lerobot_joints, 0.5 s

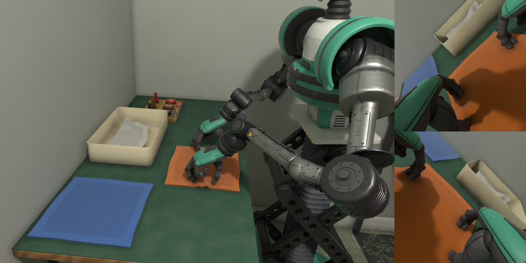R joints 10 35 -50 128 -3 -79 52, 354 -70 17, 1 -1 -100, 99 12 1, 52, tips 15 15 124, 24 82 125, 7 82 125, -10 40 63, -21 40 57. L joints 22 54 -58 129 11 -67 58, 367 121 17, 1 1 -100, -98 22 -1, 46, tips 15 -18 124, 24 -79 125, 6 -78 124, -10 -40 63, -21 -39 56. Torso joints 298. Base. Camera 392 895 557, 1 -90 -44, -100 -3 4
{"right_j1.pos": 9.6, "right_j2.pos": 34.9, "right_j3.pos": -49.5, "right_j4.pos": 127.6, "right_j5.pos": -3.0, "right_j6.pos": -79.1, "right_j7.pos": 52.4, "right_grip.pos": 54, "right_thumb_x.pos": 14.9, "right_thumb_y.pos": 15.1, "right_thumb_z.pos": 124.1, "right_index_x.pos": 23.7, "right_index_y.pos": 82.1, "right_index_z.pos": 125.3, "right_middle_x.pos": 6.5, "right_middle_y.pos": 82.0, "right_middle_z.pos": 124.6, "right_ring_x.pos": -10.1, "right_ring_y.pos": 40.3, "right_ring_z.pos": 62.6, "right_little_x.pos": -21.1, "right_little_y.pos": 39.8, "right_little_z.pos": 56.6, "left_j1.pos": 22.1, "left_j2.pos": 53.9, "left_j3.pos": -57.9, "left_j4.pos": 128.9, "left_j5.pos": 10.9, "left_j6.pos": -66.6, "left_j7.pos": 57.7, "left_grip.pos": 48, "left_thumb_x.pos": 14.8, "left_thumb_y.pos": -18.1, "left_thumb_z.pos": 124.1, "left_index_x.pos": 23.7, "left_index_y.pos": -79.0, "left_index_z.pos": 125.4, "left_middle_x.pos": 6.2, "left_middle_y.pos": -78.4, "left_middle_z.pos": 124.4, "left_ring_x.pos": -9.6, "left_ring_y.pos": -40.3, "left_ring_z.pos": 62.7, "left_little_x.pos": -20.7, "left_little_y.pos": -39.3, "left_little_z.pos": 56.4, "t1.pos": 298.1, "forward.pos": 0.0, "left.pos": 0.0, "turn_left.pos": 0.0}

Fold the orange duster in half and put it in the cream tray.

{"right_j1.pos": 9.5, "right_j2.pos": 34.9, "right_j3.pos": -49.7, "right_j4.pos": 127.2, "right_j5.pos": -3.2, "right_j6.pos": -78.8, "right_j7.pos": 52.5, "right_grip.pos": 30, "right_thumb_x.pos": 15.6, "right_thumb_y.pos": 27.7, "right_thumb_z.pos": 123.2, "right_index_x.pos": 22.9, "right_index_y.pos": 71.7, "right_index_z.pos": 124.4, "right_middle_x.pos": 6.6, "right_middle_y.pos": 72.3, "right_middle_z.pos": 123.8, "right_ring_x.pos": -9.9, "right_ring_y.pos": 40.7, "right_ring_z.pos": 57.6, "right_little_x.pos": -21.0, "right_little_y.pos": 39.9, "right_little_z.pos": 53.3, "left_j1.pos": 21.9, "left_j2.pos": 53.9, "left_j3.pos": -58.0, "left_j4.pos": 128.6, "left_j5.pos": 10.7, "left_j6.pos": -66.2, "left_j7.pos": 57.8, "left_grip.pos": 27, "left_thumb_x.pos": 14.9, "left_thumb_y.pos": -19.9, "left_thumb_z.pos": 124.0, "left_index_x.pos": 23.5, "left_index_y.pos": -73.1, "left_index_z.pos": 124.3, "left_middle_x.pos": 6.3, "left_middle_y.pos": -74.7, "left_middle_z.pos": 125.0, "left_ring_x.pos": -10.0, "left_ring_y.pos": -40.2, "left_ring_z.pos": 63.1, "left_little_x.pos": -20.6, "left_little_y.pos": -39.4, "left_little_z.pos": 57.0, "t1.pos": 297.8, "forward.pos": 0.0, "left.pos": -0.1, "turn_left.pos": 0.0}
